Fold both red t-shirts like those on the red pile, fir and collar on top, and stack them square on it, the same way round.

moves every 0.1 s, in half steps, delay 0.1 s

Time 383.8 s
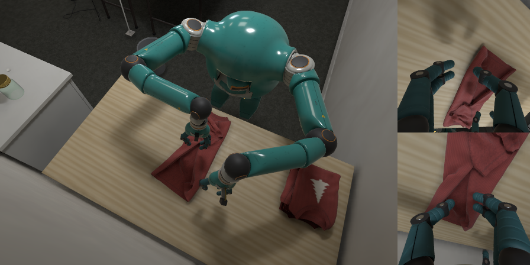C563 R495708342493599491599506486033t500474646i512524647m488525647e442656392 L515706296478597494403479510034t500526646i512475647m488475647e596661324

R446500467498534496500
R444498468498534496500
R445498470498532496500
R443500471498534496500
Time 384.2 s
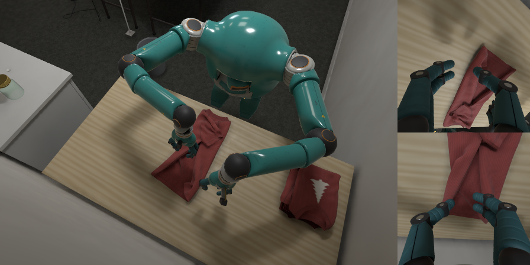C563 R482708333494600492591502458033t500474646i512524647m488525647e438657395 L515707296478597494403479510034t500526646i512475647m488475647e596661324

R440500470498534495500
R443500471498532495500e494498505
R446500472498530496500e497494503
R453498477499526498500
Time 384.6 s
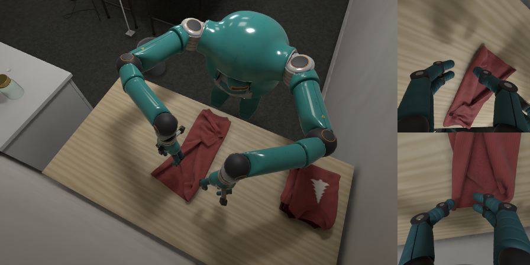C563 R469708327496600492578498437033t500474646i512524647m488525647e437657397 L515706296478598494403479510034t500526646i512475647m488475647e596661324

R462500484499520498500
R475500487497514499500
R485500491498508501500
hold
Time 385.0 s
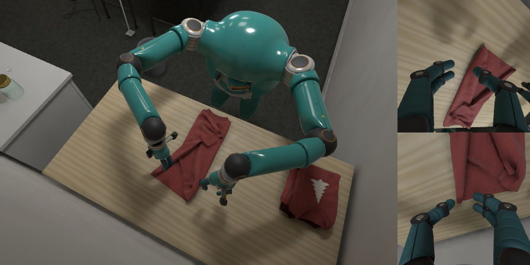C563 R463708324496600492570497429033t500474646i512524647m488525647e436658397 L515707296478598494403479510034t500526646i512475647m488475647e596661324

R500500500500500500500
hold
hold
L494500501502498499500
L486500502503496501500t500499500i500502500m500501500
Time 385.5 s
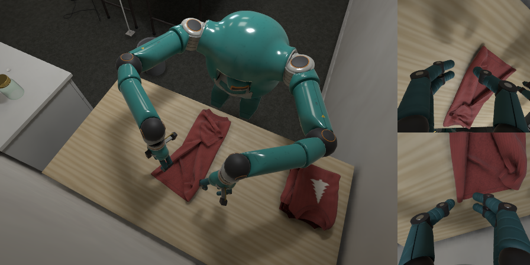C563 R463708324496600492570497428033t500474646i512524647m488525647e436658397 L515707296479598495403479510034t500526646i512475647m488475647e596661324

L473502503501494502500i500501500
L460502505501490502500
L449506508503488501500t500496499i500503499m500503499
L442508506503486501500t500497500i500503500m500503500
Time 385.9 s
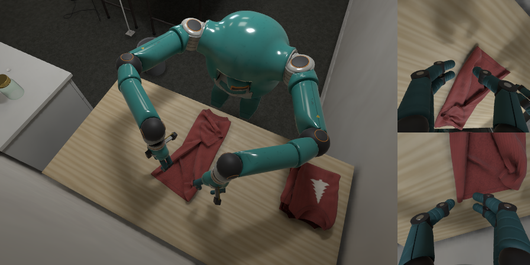C563 R463708324496600492570497428033t500474646i512524647m488525647e436658397 L506707297478597495402478502031t500525645i512476647m488476646e588662325

L440514507501484502500t500498500i500503500m500502500
L442518508501482502500t500495499i500505499m500504499
L449520509503482501500t500499500i500501500m500501500
L456522509503482501500t500496499i500503499m500503499
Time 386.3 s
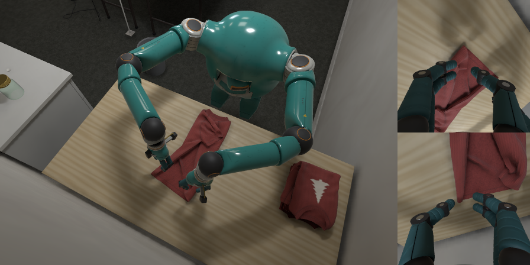C563 R463708324496600492570497429033t500474646i512524647m488525647e436658397 L495710299478597494403477491024t500521645i512480646m488479646e579663326

L464526507502482504500t500498501i500502501m500502501
L472528506502482504500t500499500i500501500m500501500
R500500500 L480530504503484501500t500496499i500504499m500503500
L486532504503488501500t500499500i500501500m500499500
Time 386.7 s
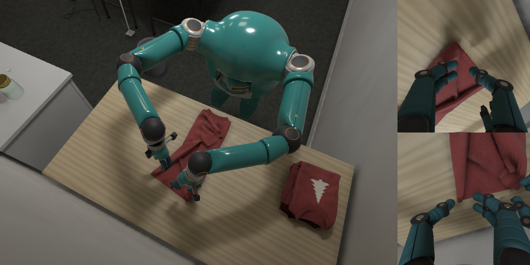C563 R463708324496600492570497429033t500474646i512524647m488525647e436658397 L488716300477597492405476478020t500519645i512482646m488481646e572666328

L493536503501492502500t500497499i500503499m500502499e500512500
L497540503t500500501i500500501m500502501
L500538504t500498500i500501500m500502500
L500534504t500495498i500504499m500504499
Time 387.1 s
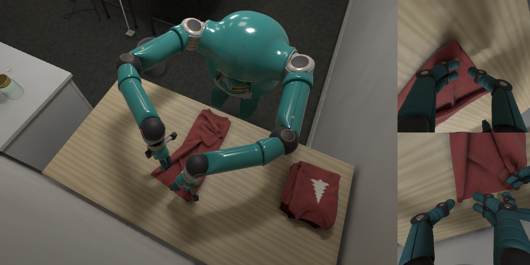C563 R463708324496600492570497429033t500474646i512524647m488525647e436658397 L486724301477597492407476473016t500517645i512484646m488483646e570669329

L500524504t500499500i500501500m500501500
L499514503t500502501i500499501
L501506502i500498501
hold
